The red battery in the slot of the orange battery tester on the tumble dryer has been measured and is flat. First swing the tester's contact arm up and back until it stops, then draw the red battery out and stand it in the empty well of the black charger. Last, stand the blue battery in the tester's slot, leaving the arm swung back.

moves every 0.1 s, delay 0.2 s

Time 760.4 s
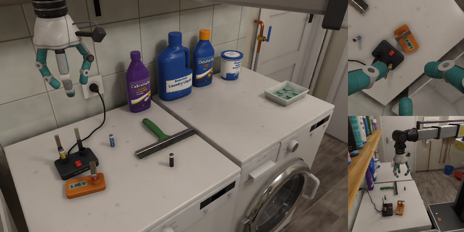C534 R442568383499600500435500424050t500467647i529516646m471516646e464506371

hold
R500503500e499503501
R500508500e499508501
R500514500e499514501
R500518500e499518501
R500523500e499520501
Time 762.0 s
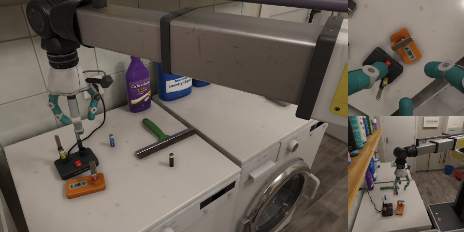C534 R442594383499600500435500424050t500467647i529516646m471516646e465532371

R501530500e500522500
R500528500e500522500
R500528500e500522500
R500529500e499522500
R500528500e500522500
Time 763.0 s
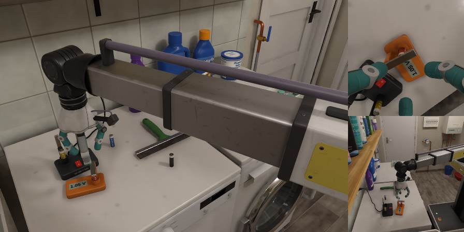C534 R442619383499600500435500424050t500467647i529516646m471516646e465557371

hold
hold
R504500499
R507500498
hold
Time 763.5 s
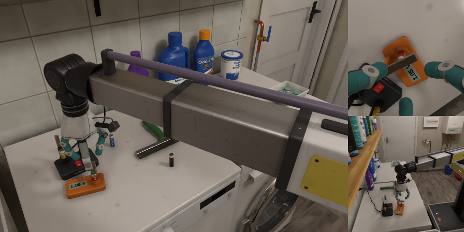C534 R442623383499600500435500424050t500467647i529516646m471516646e465561371

hold
hold
R500502500
R501508500e500508500
R500517500e500516500
R500524500e499522500
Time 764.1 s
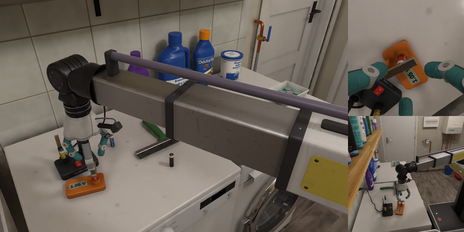C534 R444623383499600500435500424050t500467647i529516646m471516646e466562370

R500528500e499523500
R500529500e500523500
R500529500e499522500
R500525500e500522500
R500517500e500517500
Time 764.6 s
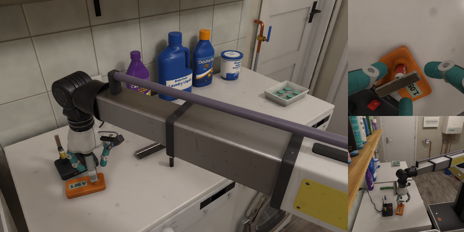C534 R444634383499600500435500424050t500467647i529516646m471516646e466573370

hold
hold
hold
hold
hold
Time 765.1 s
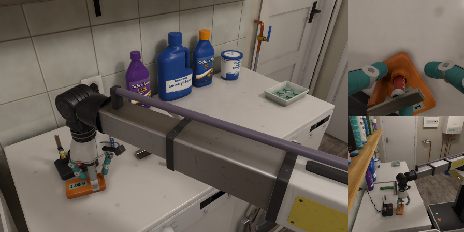C534 R444641383499600500435500424050t500467647i529516646m471516646e466580370

R499500505
R497500509
R496500512
R496500511
hold
R499500502500499500500
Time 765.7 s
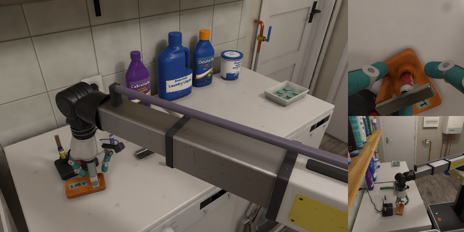C534 R443641386499600500435500424050t500467647i529516646m471516646e465579373

hold
hold
R500499500
R500495499e500495500
R500487500e500487500
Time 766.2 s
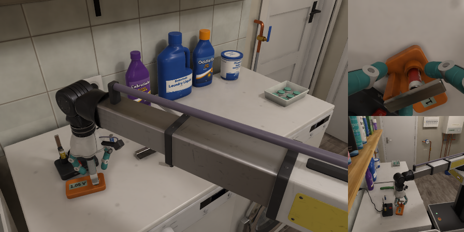C534 R442641388499600500436500423050t500467647i529516646m471516646e464579375

R501479500e500481500
R501474500e500477500
R500475500e500477500
R500479500e499479500
R500487500e499487500
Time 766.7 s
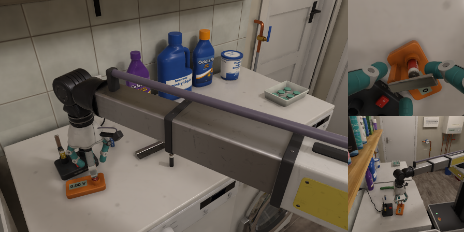C534 R443632387499600500436500423050t500467647i529516646m471516646e465572375

hold
hold
hold
hold
R498500505
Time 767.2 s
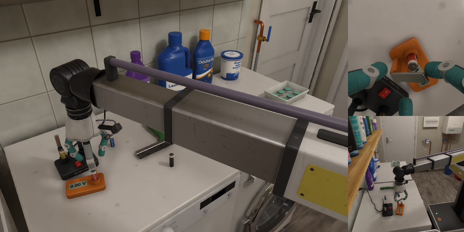C534 R443628387499600500436500423050t500467647i529516646m471516646e465566374

R496500510
R494500516
R493500518
R493500518
R494500517
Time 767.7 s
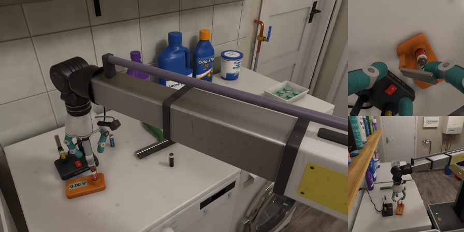C534 R441628392499600500436500423050t500467647i529516646m471516646e463566378

R496500513
R497500509
hold
R500500500
R504500490
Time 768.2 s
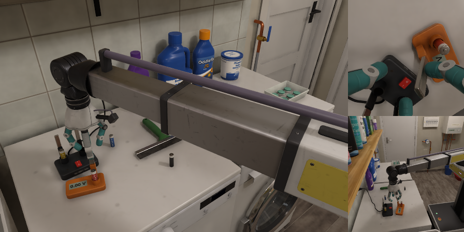C534 R438628399499600500436500423050t500467647i529516646m471516646e460566385

R508500480t500502500i499500500m501500500
R510500473t500506500i496498500m504498500
R510500473i493496500m507496500
R508500478t500505500i491495500m506497500
R506500484t500505500i496498500m504498500
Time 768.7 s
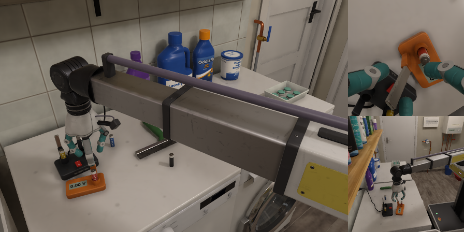C534 R441628391499600500436500423045t500471647i527516647m473515646e463566379

R503500491t500502500
Rt500506498i494497498m507496498
Rt500502500i499499500m501500500
Rt500501500i499499500m501499500
R500501500t500505499i494496498m506497498
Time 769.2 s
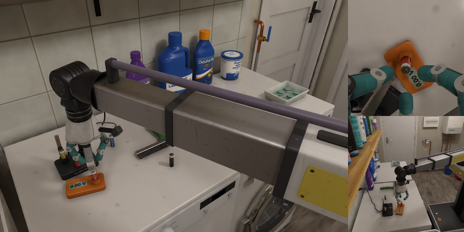C534 R443628385499600500436500423029t500478646i519511646m481511646e466566372

R500505500t500500501i500500501m500500501e500506500
R500513500t500499501i501501501e500513500
R500520500t500497501e500519500
R500522500e500522500
R500518500e500518500
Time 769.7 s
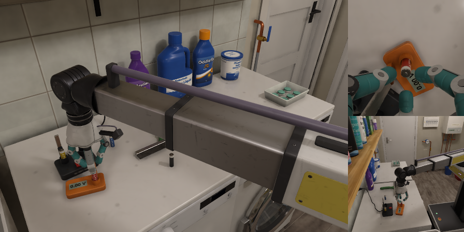C534 R443631385499600500436500423027t500478647i518511647m481511647e465569372

R500510500e500510500
hold
hold
Rt500502500i499499500m501499500
Rt500505500i496498500m504497500
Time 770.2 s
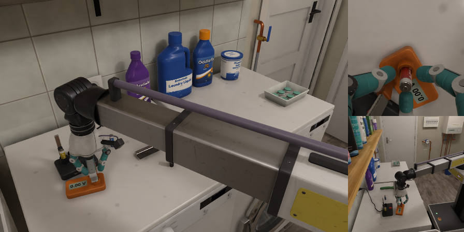C534 R443638385499600500436500423029t500477647i519511647m481511647e465576372

Rt500506500i495497500m505497500
Rt500506500i495497500m505497500
Rt500506500i495497500m505497500
Rt500503500i497498500m503499500
Rt500505498i494496497m507496497
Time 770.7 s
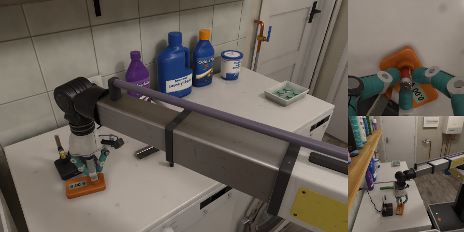C534 R443638385499600500436500423017t500484647i515508647m485508647e465576372

Rt500509496i489494494m512493494
Rt500509495i488494493m512493493
Rt500508496i489495494m510494494
Ri490495495
hold
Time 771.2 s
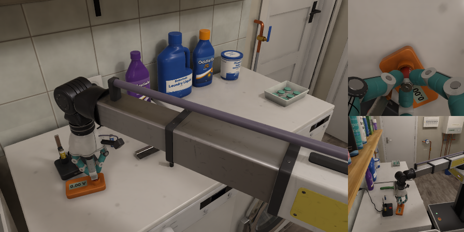C534 R443638385499600500436500423009t500488646i512506646m489506646e465576372

Ri489494494
hold
R500496500e500496500
R500489500e500489500
R500481500e500482500
R501474500e500478500
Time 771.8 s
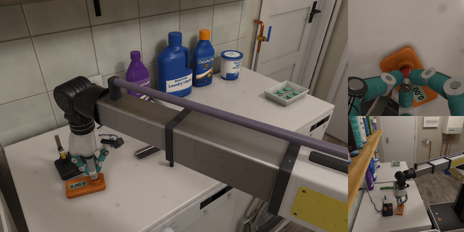C534 R443636385499600500436500423009t500488646i512506646m489506646e465576372

R501470500e500477500
R500470500e500477500
R500471500e499478500
R500472500e499478500
R500476500e499478500
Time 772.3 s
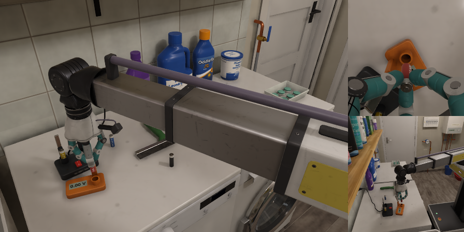C534 R443624385499600500436500423009t500488646i512506646m489506646e466564372

R500484500e499484500
hold
R500500500
hold
hold
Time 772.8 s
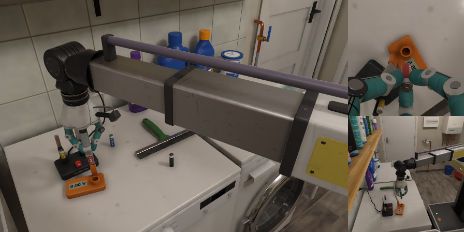C534 R443617385499600500436500423009t500488646i512506646m489506646e465555372

R488499506500497500500
R476499514501494500500
R469500527501491501500
R471500539501488502500
R477500548501487502500
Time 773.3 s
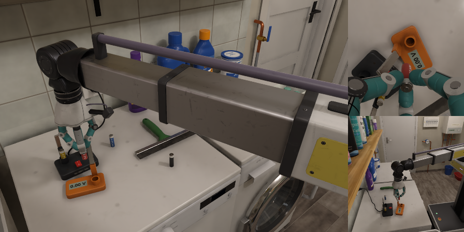C534 R437617389499600501441500420009t500488646i512506646m489506646e461555374

R483500549502488502500
R490500541502491501500
R494500528501493501500
R497500514
hold
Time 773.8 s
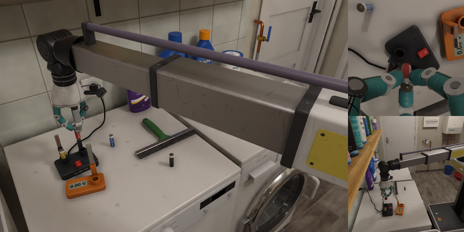C534 R427616412496600503458501409009t500488646i512506646m489506646e450555395

hold
hold
hold
R499500501i489495494m510494494
hold
hold
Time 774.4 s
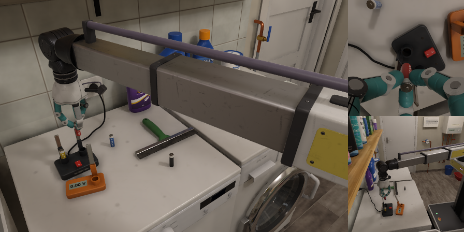C534 R426616414495600503460501409009t500488646i512506646m489506646e450555398

hold
R500501500
R500505500e500505500
R500512500e500512499
R500520500e500518500
R500527500e499522500
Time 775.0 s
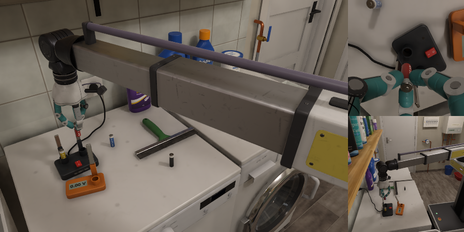C534 R426618414495600503460501409009t500488646i511506646m489506646e450556398

R500529500e499523500
R500529500e499523500
R500529500e500522500
R500527500e500522500
R500520500e501521499
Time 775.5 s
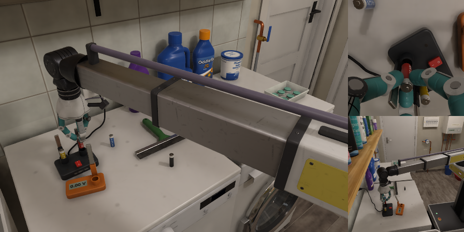C534 R426630414495600503460501409009t500488646i511506646m489506646e450567398

hold
R501502500
Rt500508496i489495495m512494494
R500500500t500509496i488495494m512493493
hold
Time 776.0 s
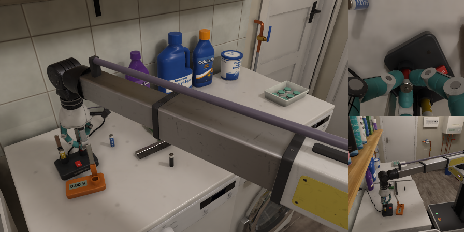C534 R426636414495600503460501409009t500488646i511506646m489506646e450575398

hold
Rt500505497i492496496m508495496
Rt500501499i498499499m502499499
Rt500499500i501500500m499500500
hold
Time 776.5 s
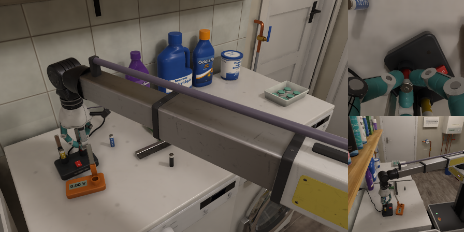C534 R426636414495600503460501409010t500488646i511506646m489506646e450575398

Rt500499500i501501500m500501500
Rm499501500
Rt500496500i503502500m497502500
Rt500494500i505503500m495503500
Ri504502500m496502500
hold
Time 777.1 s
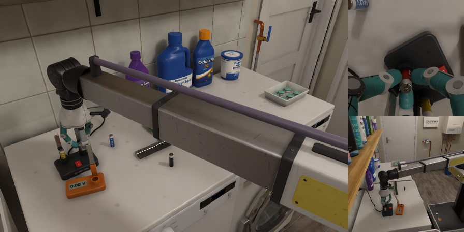C534 R426636414495600503460501409017t500484646i514508646m486508646e450575398

hold
Rt500499500
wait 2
R500499500
R500495500e500495500
R500486500e500487500
R500478500e500480500
R500472500e500477499
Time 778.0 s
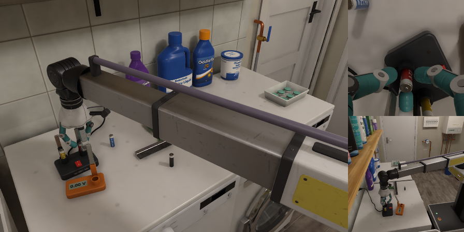C534 R426636414495600503460501409024t500480646i517510646m483510646e450574398

R500470500e501477499
R500471500e500478499
R500471500e500478500
R500475500e500478500
R500483500e499483500
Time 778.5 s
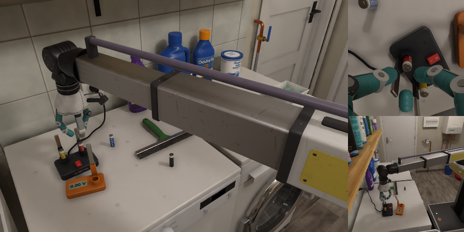C534 R426624414495600503460501409024t500480646i517510646m483510646e450562398

hold
hold
hold
hold
hold
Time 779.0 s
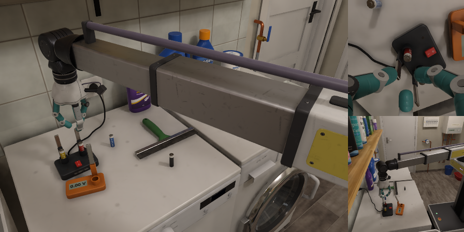C534 R426617414495600503460501409024t500480646i517510646m482510646e450555398

R508500507500503499500t500496500i504502500m497502500
R516500514499506499500t500495500i505503500m496503500
R524500521499510499500
R529500525499512498500
R531500527499512498500
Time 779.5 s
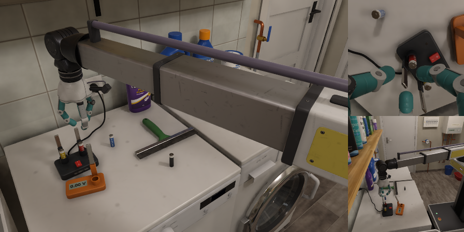C534 R431617418496600502454500411032t500476646i521512646m480512646e452555401

R530500527498512498500m499500500
R523500521498510499500
R516500514499507499500
R508499507
hold
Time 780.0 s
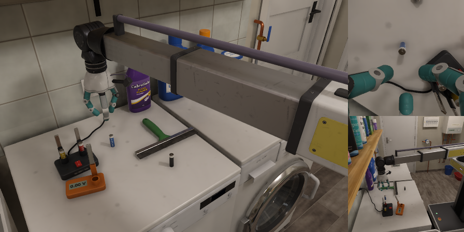C534 R445617430499600500437499422035t500475646i522513646m478513646e464555413

R500500500
hold
R500501500
R500505500e500505500
R500513500e500513500
R500521500e500519500
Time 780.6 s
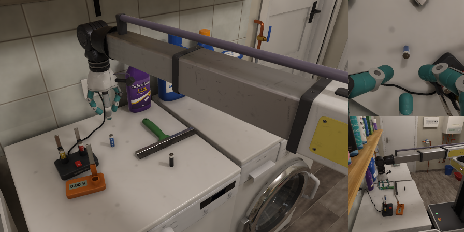C534 R446617431500600500436500423035t500475646i522513646m478513646e465555415

R500525500e500523500
R500525500e500523500
R500521500e500521500
R500513500e500513500
hold
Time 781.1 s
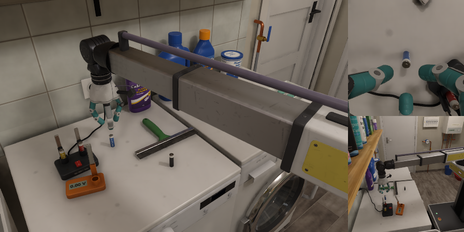C534 R446628431500600500436500423035t500475646i522513646m478513646e465565415

hold
hold
hold
R499500500
R498500500
hold
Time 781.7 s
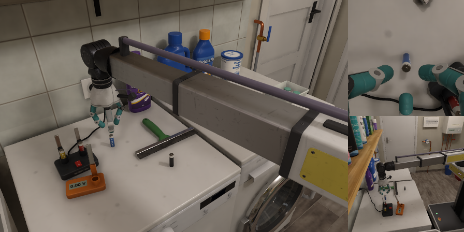C534 R446630431500600500436500423035t500475646i522513646m478513646e465569415

hold
hold
R500503500
R500509500e500509499
R500517500e500517499
R500523500e500521500
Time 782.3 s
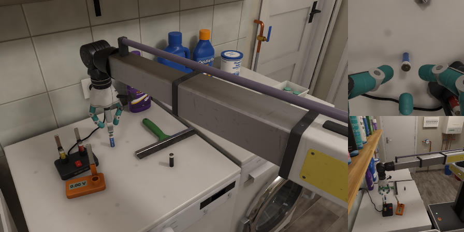C534 R446631431500600500436500423035t500475646i522513646m478513646e465569415

R500524500e500523500
R500520500e500520500
R500511500e500512500
hold
hold
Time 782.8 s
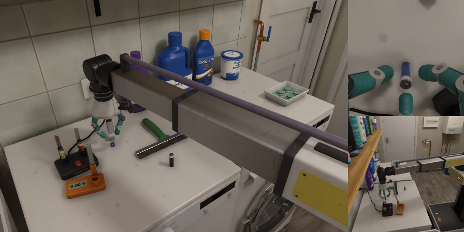C534 R446642431500600500436500423035t500475646i522513646m478513646e465580415

hold
R500500500
hold
Rt500503500i497499500m503498500
Rt500507500i494497500m506496500
Rt500510500i492495500m509495500
Rt500510500i490494500m509495500
Rt500503499i495497498m505497498
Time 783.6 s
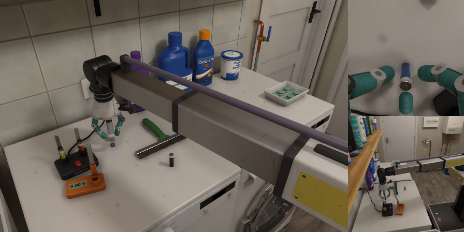C534 R446642431500600500436500423030t500478646i520512646m480511647e465580415

Rt500510495i486492492m514492492
Rt500502500i499499500m502499500
Rt500501500i499499500m502499500
Rt500508496i489494494m511494494
Rt500516491i479488486m521488485
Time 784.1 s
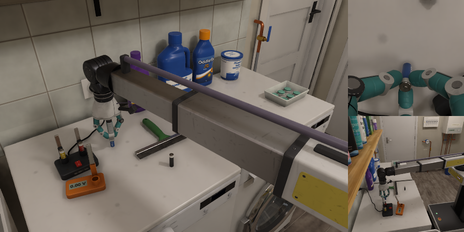C534 R446642431500600500436500423010t500487645i511506645m489506645e465580415

Rt500516491i479488486m521488485
Rt500514492i481489487m519489486
Ri482490488m519490487
hold
hold
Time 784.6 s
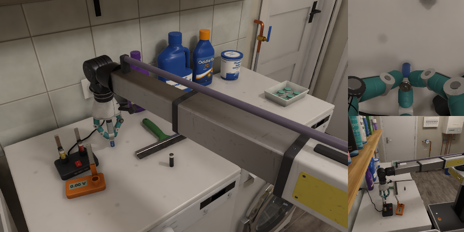C534 R446642431500600500436500423008t500488645i510506645m490505645e465580415

R500498500
R500492500e500492500
R500484500e500484500
R501476500e500479500
R501471500e500477500
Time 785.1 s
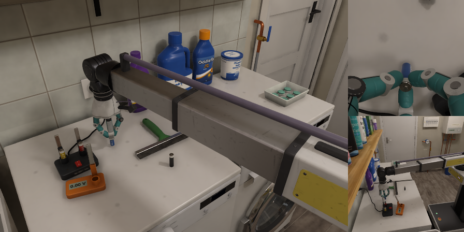C534 R446640431500600500436500423008t500488645i510506645m490506645e465579415

R500470500e500477500
R500471500e500478500
R500470500e500478500
R500471500e500478500
R500472500e500478500
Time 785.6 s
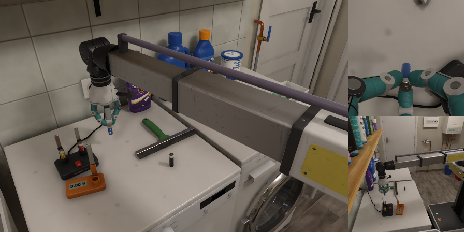C534 R446627431500600500436500423008t500488645i510506645m490506645e465567415

R500476500e500478500
R500484500e500484500
hold
hold
hold
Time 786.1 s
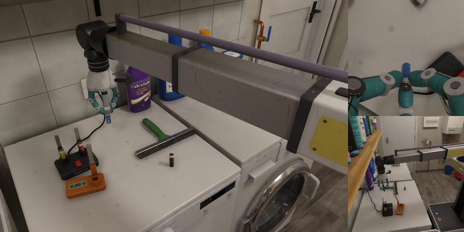C534 R446617431500600500436500423008t500488645i510506645m490506645e465555415

hold
R502499487
R504500472
R505499457
R505500450
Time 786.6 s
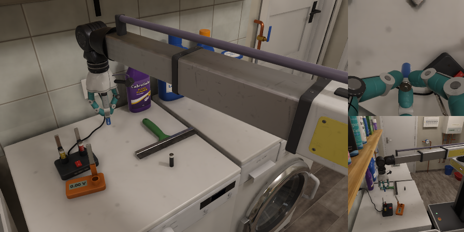C534 R446617428500600500436500423008t500488645i510506645m490506645e465555413

R502500446
R499500446
R494500447
R491500449
R490500459
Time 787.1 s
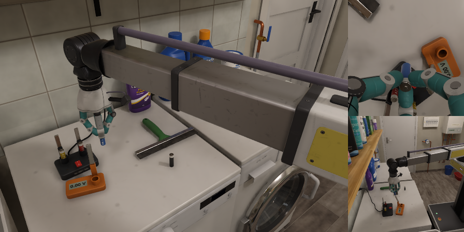C534 R447617401500600500436500423008t500488645i510506645m490506645e468555389

R492500472
R495500487
hold
hold
hold
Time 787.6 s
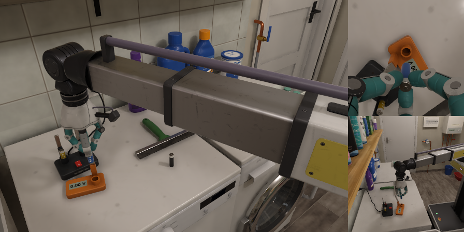C534 R443617385500600500436500423008t500488645i510506645m490506645e465555372

R500500500
R500504500e500504499
R500512500e500512499
R500520500e500519500
R500526500e500522500
R500530500e500523500
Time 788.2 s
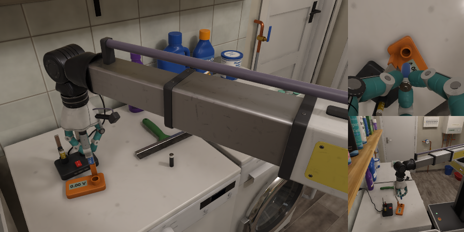C534 R443619385500600500436500423008t500488645i510506645m490506645e465558372

R500529500e500522500
R500528500e500522500
R500527500e500522500
R500523500e500522500
R500514500e500515500
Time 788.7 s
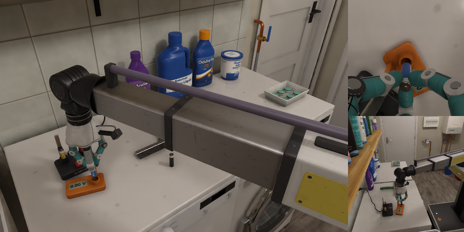C534 R443632385500600500436500423008t500488645i510506645m490506645e465570372

Ri482489487
hold
hold
hold
Rt500510494i486492491m514493491
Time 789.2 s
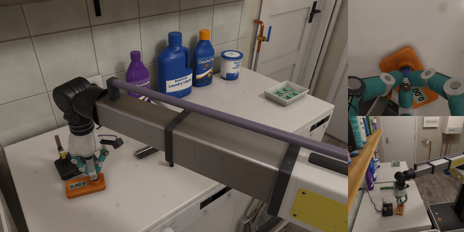C534 R443638385500600500436500423008t500488645i510506645m490506645e465576372

Rt500503499i496497498m504498498
Rt500499500i501500500m499500500
R501500500
R501500499i501500500m500501500
Rt500499500m500501500
Rt500497500i502502500m498502500
